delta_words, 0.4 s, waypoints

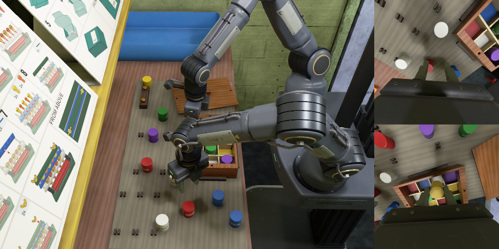R 24 918 863, 0 100 0, 22 0 98, 35. L 3 942 631, 0 100 0, 82 0 57, 41. Base. Camera 1050, 0 73 68, 100 0 0

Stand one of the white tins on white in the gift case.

R right 100 up 1 near 52 cw 18 close 34 L left 75 down 17 near 85 cw 6 B500500500
